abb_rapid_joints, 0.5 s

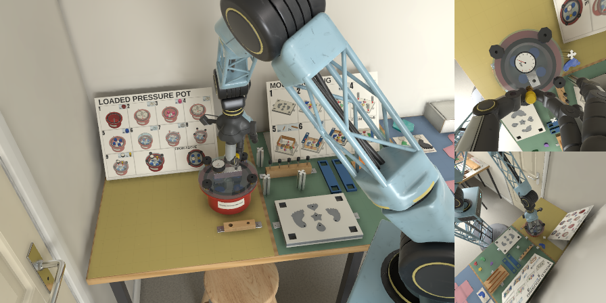R joints -11 37 -41 112 31 41 29, 627 -237 194, 0 -7 -100, 24 -97 7, 7, tips 0 -17 175, 30 97 175, 0 14 177, -30 100 175. Torso joints 559. Camera 137 536 974, 43 -64 -64, -85 -53 -4
MoveAbsJ [-10.7,37.2,-40.9,111.8,31.2,40.8,28.5], vmax, fine, tool0;
g_MoveTo 7.4;
Set_thumb [0.0,-17.1,174.7];
Set_index [30.3,96.9,175.2];
Set_middle [0.0,13.6,177.4];
Set_ring [-30.3,99.8,174.6];
Set_torso [559.3];

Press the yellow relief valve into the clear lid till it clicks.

MoveAbsJ [-7.1,38.1,-37.5,110.1,30.9,39.7,21.2], vmax, fine, tool0;
g_MoveTo 0.0;
Set_thumb [0.0,-0.9,167.1];
Set_index [30.3,95.4,176.1];
Set_middle [0.0,-13.8,163.5];
Set_ring [-30.3,95.7,175.8];
